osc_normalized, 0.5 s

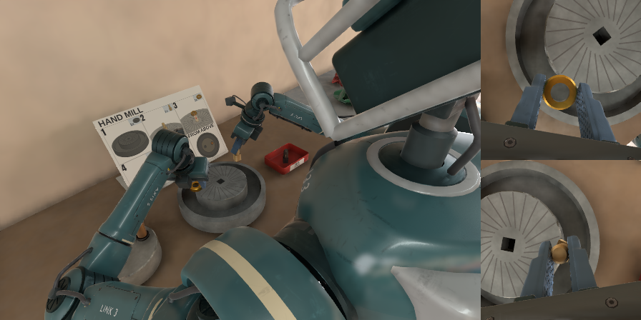R 541 -127 163, 39 20 -90, 47 -88 0, 17. L 490 59 153, 32 -31 -90, -69 -72 0, 34. Base. Camera -28 276 624, 65 -48 -59, -62 -78 -6

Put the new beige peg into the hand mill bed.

[-0.122, 0.501, -0.073, 0.013, 0.003, 0.413, 0.98, 0.000, 0.000, 0.000, 0.000, 0.000, 0.000, 1.00, 0.000, 0.000, 0.000]
